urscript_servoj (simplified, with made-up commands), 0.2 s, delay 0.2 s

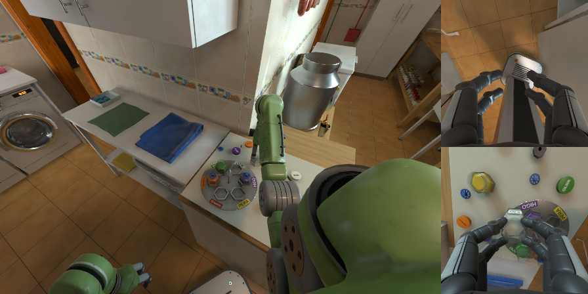R joints 28 -7 84 40 111 157 -56, 468 -411 180, 0 -1 -100, -76 65 0, 20, tips 19 -18 145, 18 18 146, -18 18 145, -18 -19 146. L joints -4 -66 61 119 118 150 -128, 243 188 98, 0 0 -100, 36 -93 0, 40, tips 18 28 147, 18 -28 146, -18 -28 146, -18 28 147. Torso joints 783. Base. Camera 102 -37 759, 61 -30 -74, -45 -89 0
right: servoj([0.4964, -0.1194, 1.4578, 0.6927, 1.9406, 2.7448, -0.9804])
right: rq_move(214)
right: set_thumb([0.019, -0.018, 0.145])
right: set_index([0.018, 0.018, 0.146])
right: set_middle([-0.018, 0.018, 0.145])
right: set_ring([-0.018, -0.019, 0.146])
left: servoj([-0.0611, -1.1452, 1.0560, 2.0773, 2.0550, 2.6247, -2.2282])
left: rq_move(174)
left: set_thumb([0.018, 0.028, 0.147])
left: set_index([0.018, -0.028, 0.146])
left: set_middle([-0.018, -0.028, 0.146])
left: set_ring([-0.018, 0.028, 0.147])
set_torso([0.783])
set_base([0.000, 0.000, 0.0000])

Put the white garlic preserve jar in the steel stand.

right: servoj([0.3197, 0.0032, 1.1677, 0.8475, 1.9792, 2.7152, -0.6526])
right: rq_move(244)
right: set_thumb([0.019, 0.003, 0.135])
right: set_index([0.018, -0.016, 0.127])
right: set_middle([-0.018, -0.013, 0.128])
right: set_ring([-0.018, 0.016, 0.127])
left: servoj([-0.0605, -1.1453, 1.0542, 2.0795, 2.0565, 2.6239, -2.2277])
left: rq_move(175)
left: set_index([0.018, -0.028, 0.147])
left: set_middle([-0.018, -0.028, 0.147])
